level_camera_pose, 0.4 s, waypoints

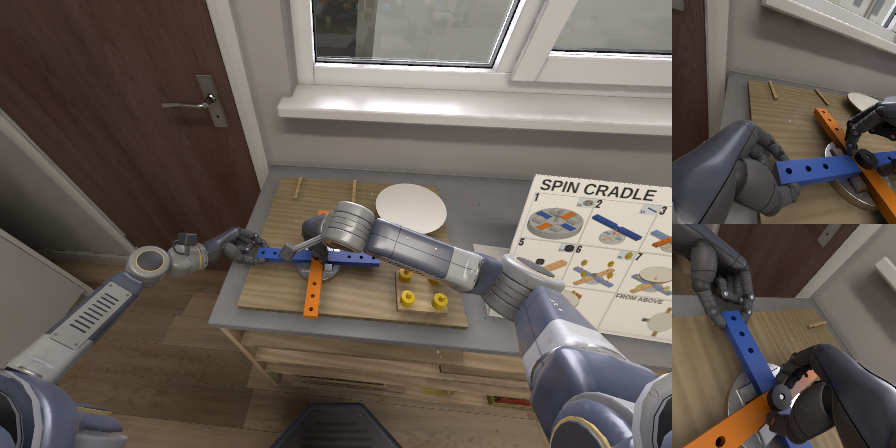R -44 536 365, 0 100 0, -47 0 88, 35, tips 15 22 124, 24 72 125, 6 72 126, -10 40 58, -22 40 52. L -184 556 374, 80 60 -2, -3 0 -100, 13, tips 16 -27 124, 16 -66 125, 6 -45 63, -10 -43 56, -22 -42 51. Base. Head 0 50. Camera 605, 0 76 65, 100 0 0
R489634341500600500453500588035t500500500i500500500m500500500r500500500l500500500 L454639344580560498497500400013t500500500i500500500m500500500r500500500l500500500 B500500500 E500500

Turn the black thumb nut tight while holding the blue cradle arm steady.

R489634341501600500445500584036r500500504l501499506 L454639344580560498497500400000t503480494i503519494l501501500
